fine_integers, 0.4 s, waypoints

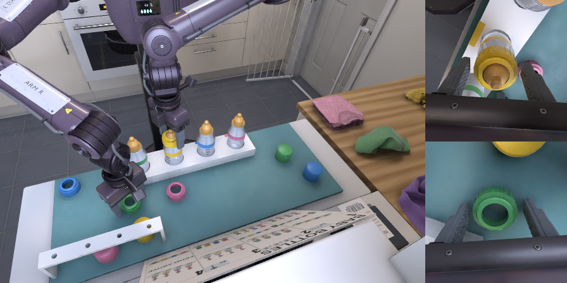R 502 -210 29, 0 0 -100, 50 -86 0, 70. L 399 -57 141, 0 0 -100, 91 42 0, 66. Base. Camera 905 -138 670, -63 26 -73, 35 94 3
50159,-20951,2908,-30312,-8203,-64,6968,39909,-5698,14136,-16864,-26482,4,6606,0,0,0

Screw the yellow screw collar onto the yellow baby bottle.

50173,-20946,2924,-30326,-8204,-59,6968,39967,-5651,14159,-7281,-30532,-7,6605,0,-3,3
